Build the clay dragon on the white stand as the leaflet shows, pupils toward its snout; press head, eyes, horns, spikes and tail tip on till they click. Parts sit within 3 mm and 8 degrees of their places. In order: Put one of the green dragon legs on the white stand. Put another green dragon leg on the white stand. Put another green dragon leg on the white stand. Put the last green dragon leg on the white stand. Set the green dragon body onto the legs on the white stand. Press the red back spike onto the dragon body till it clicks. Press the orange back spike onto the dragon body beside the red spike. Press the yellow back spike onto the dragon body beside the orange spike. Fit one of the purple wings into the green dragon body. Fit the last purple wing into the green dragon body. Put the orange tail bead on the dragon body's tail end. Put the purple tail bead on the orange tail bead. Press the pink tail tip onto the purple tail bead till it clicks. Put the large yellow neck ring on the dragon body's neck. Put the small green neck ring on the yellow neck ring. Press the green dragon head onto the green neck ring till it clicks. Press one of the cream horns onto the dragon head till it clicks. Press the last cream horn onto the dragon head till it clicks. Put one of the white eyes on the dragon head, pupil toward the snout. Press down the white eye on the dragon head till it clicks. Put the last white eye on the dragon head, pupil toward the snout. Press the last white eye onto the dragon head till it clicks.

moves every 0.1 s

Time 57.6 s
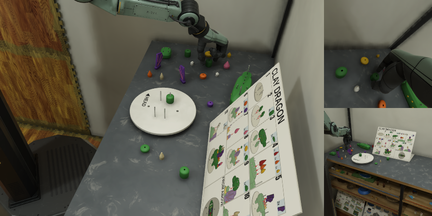C544 R550668499500600500591500541021t520529649i520584650m508552589r487549579e444581476

R499505500
R500502500
hold
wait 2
Rt499503500i500496500
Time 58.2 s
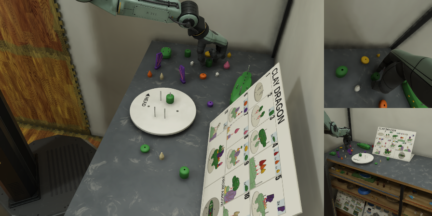C544 R550669499500600500591500541021t520529649i520584650m508552589r487549579e444581476

Rt499505500i500495500
Rt500505500i501495500
Rt500504500i500495500
Rt500504500i500495500
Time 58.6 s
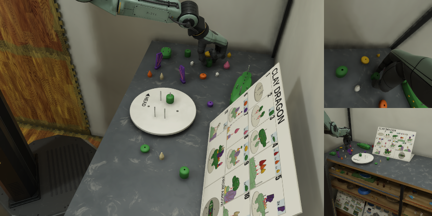C544 R550669499500600500591500541012t519534649i520578650m508552589r487549579e444581476

Rt500504500i500497500
Rt501503499i501496499
Rt501508497i502490497m500500497r500500497
Rt501514496i502485495m500499496r500500496
Rm500500496
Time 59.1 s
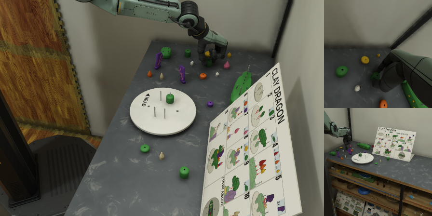C544 R550669499500600500591500541010t520535648i521576650m508552587r487549577e444581476

Rt501515496i502486496m500500496r500500497
Rm500500496r500500497
Rm500500496r500500497
Rm500500496r500501497
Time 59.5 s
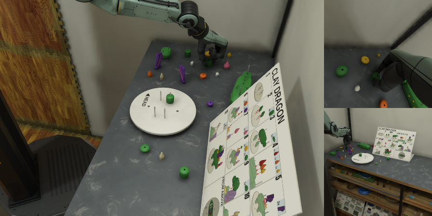C544 R550669499500600500591500541009t519536648i521576650m508552582r487549573e444581476

hold
Rt502514496m500500496r500501497
R499498500
R499494500m500501498r500501497
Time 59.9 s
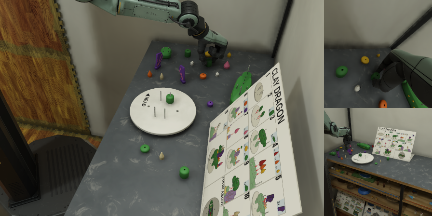C544 R550668499500600500591500541009t519536648i521576650m509553577r487550570e444581476

R498487497
R496478492
R490474481500499500500
R481477467
